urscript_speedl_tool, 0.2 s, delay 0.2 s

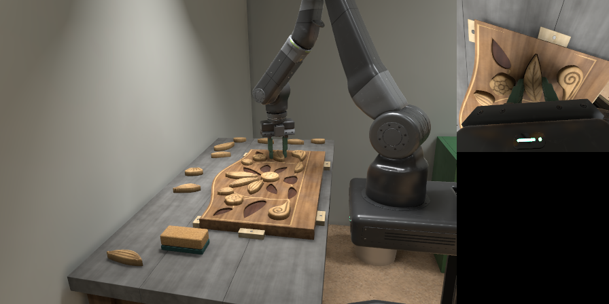R 145 419 1189, 0 100 0, 100 0 7, 36. Base. Camera 1259, -2 32 95, 100 7 0

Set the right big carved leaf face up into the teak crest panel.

speedl(in_tool([-0.003, -0.003, -0.005, 0.00, 0.00, 0.00]), a=5)
rq_move(136)
set_base([0.000, 0.000, 0.00])
